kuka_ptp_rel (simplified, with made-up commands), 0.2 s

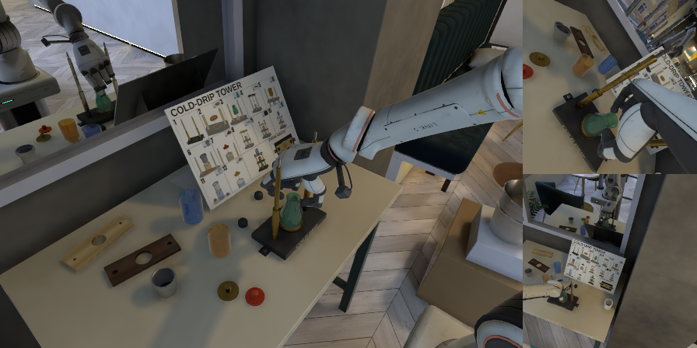R joints 23 2 130 49 25 -101, 550 -133 94, 7 -18 -98, 94 34 1, 26, tips 23 33 155, 24 98 157, 9 62 93, -14 60 82, -31 58 74. Torso joints 396. Base. Camera 221 393 689, 49 -60 -64, -76 -65 2

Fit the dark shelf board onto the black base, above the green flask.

GRIP(26.0)
SET_middle({middle_x 0.0, middle_y -0.5, middle_z 4.9})
SET_ring({ring_x 0.1, ring_y -2.6, ring_z 4.4})
SET_little({little_x -0.2, little_y -0.1, little_z 4.0})
